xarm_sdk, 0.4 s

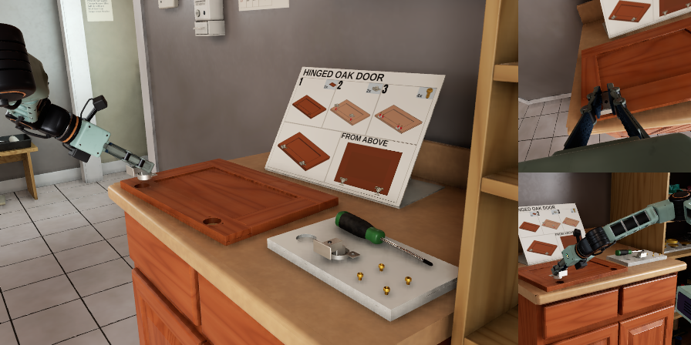R 553 440 71, 74 36 -57, 44 -90 0, 15. Base. Camera 583 -700 378, 21 93 -29, 97 -22 -3
arm.set_servo_cartesian([553.1, 439.7, 71.0, -179.9, -55.1, 25.9])
arm.set_gripper_position(93)
base.move(0.0, 0.0, 0.0)

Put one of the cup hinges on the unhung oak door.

arm.set_servo_cartesian([547.6, 434.8, 65.8, -179.8, -55.1, 25.9])
arm.set_gripper_position(46)
base.move(0.1, 0.0, 0.0)
